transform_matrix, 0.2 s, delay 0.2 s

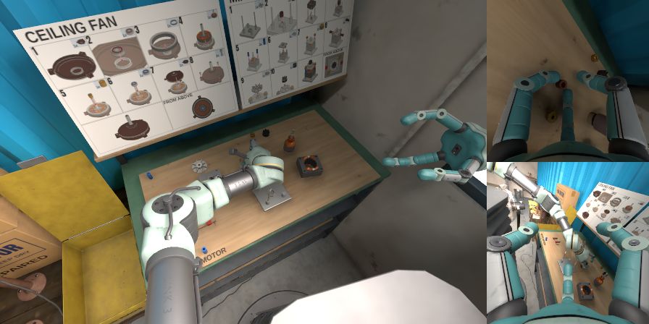R 381 -202 353, 21 98 -7, 95 -22 -22, 99, tips 0 -58 147, 50 29 147, -50 29 147. L 673 10 34, 74 -4 -67, 67 -4 74, 30, tips 0 24 146, 19 -12 147, -19 -12 147. Base. Camera 205 154 683, 56 -13 -82, -24 -97 -1
right matrix: 0.233 0.950 0.210 0.381 0.020 -0.220 0.975 -0.202 0.972 -0.223 -0.071 0.353; gripper: 0.099; thumb: 0.000 -0.058 0.147; index: 0.050 0.029 0.147; middle: -0.050 0.029 0.147
left matrix: 0.056 0.670 0.740 0.673 0.998 -0.037 -0.041 0.010 0.000 0.742 -0.671 0.034; gripper: 0.030; thumb: 0.000 0.024 0.146; index: 0.019 -0.012 0.147; middle: -0.019 -0.012 0.147
base: 0.000 0.000 0.000

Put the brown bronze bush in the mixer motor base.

right matrix: 0.233 0.950 0.210 0.381 0.022 -0.221 0.975 -0.202 0.972 -0.223 -0.073 0.353; thumb: 0.000 -0.058 0.146
left matrix: 0.055 0.670 0.740 0.673 0.998 -0.037 -0.041 0.010 0.000 0.742 -0.671 0.034; gripper: 0.022; index: 0.014 -0.009 0.147; middle: -0.014 -0.009 0.147
